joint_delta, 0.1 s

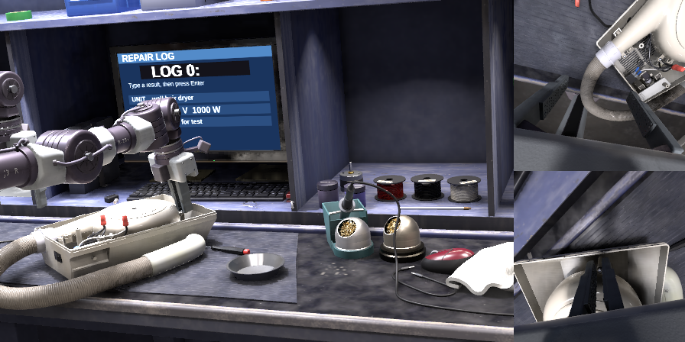R joints 78 11 0 21 -18 -90 34, 753 -322 980, 15 -7 -99, -44 -90 0, 11. L joints 134 -14 -134 83 -37 48 -167, 507 -79 1078, 0 0 -100, 0 -100 0, 104. Torso joints 735. Camera -829 -1184 1507, 89 38 -24, 37 -92 -10

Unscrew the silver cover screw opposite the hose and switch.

R480484456544607472638500
